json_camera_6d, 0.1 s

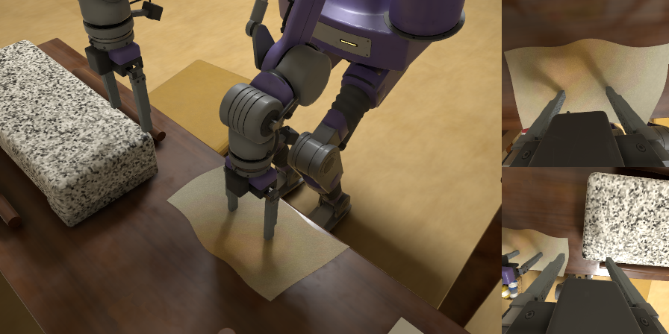R -205 -93 772, 0 70 71, -71 -50 49, 80. L -1 92 814, -1 71 71, -71 -50 50, 80. Camera 657, 0 -70 -71
{"right": {"position": [-0.205, -0.093, 0.772], "rotation": [-0.703, 0.504, -0.501, -0.711, -0.500, 0.494], "gripper": 0.080}, "left": {"position": [-0.001, 0.092, 0.814], "rotation": [-0.708, 0.495, -0.504, -0.707, -0.503, 0.498], "gripper": 0.080}}

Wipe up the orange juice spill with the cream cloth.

{"right": {"position": [-0.205, -0.093, 0.772], "rotation": [-0.703, 0.504, -0.501, -0.711, -0.500, 0.494], "gripper": 0.080}, "left": {"position": [0.014, 0.084, 0.826], "rotation": [-0.707, 0.503, -0.497, -0.708, -0.502, 0.498], "gripper": 0.080}}
